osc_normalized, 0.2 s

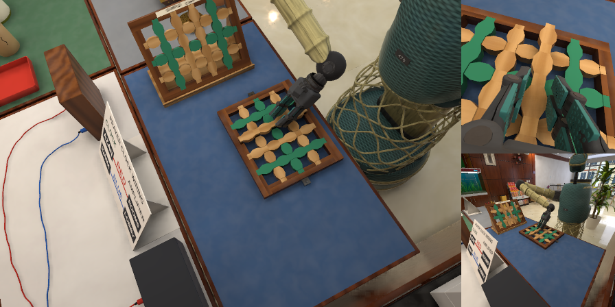R 628 -50 60, 72 0 -70, -6 -100 -6, 33. Camera 978 395 1036, -13 -39 -91, -88 47 -7

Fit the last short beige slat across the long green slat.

[0.002, 0.000, -0.050, 0.021, 0.011, -0.001, 0.58]
